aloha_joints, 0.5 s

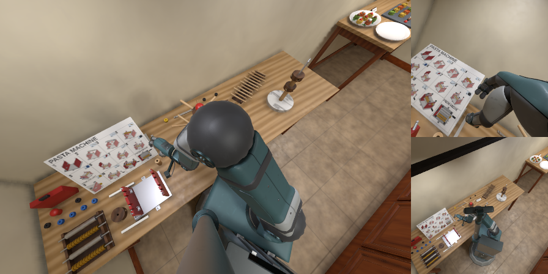R joints -83 35 135 -56 17, 104 524 1080, -11 51 -86, 34 83 45, 46, tips 15 16 125, 24 77 126, 6 77 126. Torso joints 807. Base. Camera -5 201 1737, 38 19 -90, 45 -89 0
[-1.441, 0.613, 2.355, -0.969, 0.293, 0.48, 0.015, 0.016, 0.125, 0.024, 0.077, 0.126, 0.006, 0.077, 0.126, 0.807, 0.000, 0.000, 0.000]

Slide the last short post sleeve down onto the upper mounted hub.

[-1.507, 1.077, 2.188, -1.317, 0.645, 0.47, 0.015, 0.016, 0.125, 0.024, 0.077, 0.126, 0.006, 0.077, 0.126, 0.807, 0.000, 0.000, 0.000]
